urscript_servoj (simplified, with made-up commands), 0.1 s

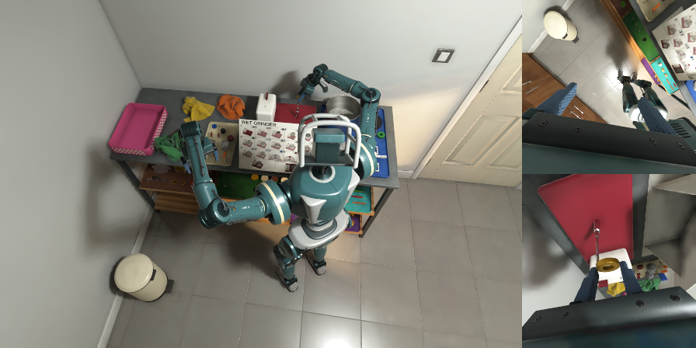R joints 103 47 -107 67 -63 65 144, 618 -290 266, 27 35 -90, -79 62 0, 39. L joints 15 135 9 99 139 -104 13, 294 393 518, 0 0 -100, 0 -100 0, 110. Torso joints 493. Base. Camera -458 485 1578, 48 -22 -85, -48 -88 -4
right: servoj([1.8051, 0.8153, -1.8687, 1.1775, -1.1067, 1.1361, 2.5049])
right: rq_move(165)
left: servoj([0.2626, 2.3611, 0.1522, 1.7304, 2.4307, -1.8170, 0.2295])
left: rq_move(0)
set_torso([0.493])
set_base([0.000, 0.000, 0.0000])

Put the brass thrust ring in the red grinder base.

right: servoj([1.7530, 0.8601, -1.8205, 1.1774, -1.0669, 1.0156, 2.4846])
right: rq_move(255)
